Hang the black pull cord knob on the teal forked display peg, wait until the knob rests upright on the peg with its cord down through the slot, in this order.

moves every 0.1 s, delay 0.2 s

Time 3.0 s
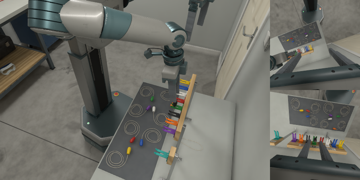C548 R535645374516599493538500593038e445551363 L555602424500600500555500583128e570561503

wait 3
R501504502
R502511502
R504520501
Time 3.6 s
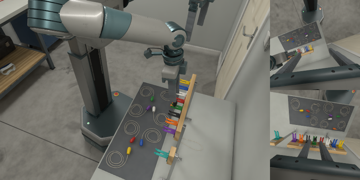C548 R535644375516599493538500593038e445551363 L555602424500600500555500583128e570561503

R505526500
R505527500
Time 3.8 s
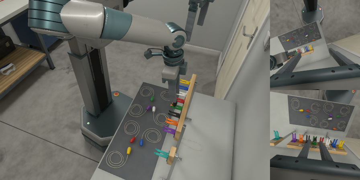C548 R536646375516598493538500593038e446551363 L555602424500600500555500583128e570561503

R504523500
R502515501
